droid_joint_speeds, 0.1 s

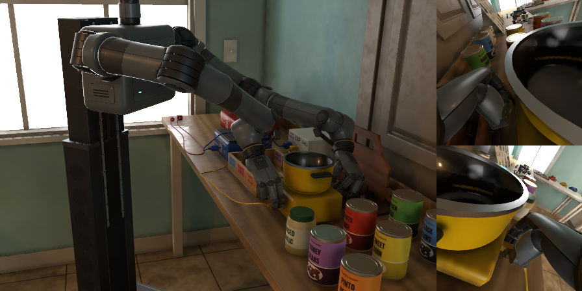R joints 86 28 -102 88 -127 79 -34, 540 -24 46, 19 14 -97, 62 -79 1, 13, tips 14 32 122, 25 61 124, 6 63 125, -14 43 56. L joints 48 26 -38 59 72 -57 -3, 689 86 47, -25 -30 -92, -86 51 6, 0, tips 23 -42 81, 23 -43 122, 6 -44 75, -13 -40 67. Torso joints 709. Base. Camera 893 -1109 574, -42 85 -31, 90 44 1

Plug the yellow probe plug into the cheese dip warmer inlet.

[0.00, 0.00, 0.00, 0.00, 0.00, 0.00, 0.00, 0.96, -0.020, -0.161, 0.050, 0.010, 0.081, 0.030, 0.000, 0.091, 0.030, 0.000, 0.000, 0.000, -0.01, 0.05, 0.01, 0.14, -0.04, -0.05, 0.11, 1.00, 0.000, 0.000, 0.000, 0.002, -0.027, 0.012, 0.000, 0.000, 0.000, 0.000, 0.000, 0.000, 0.000, 0.000, 0.000, 0.00]
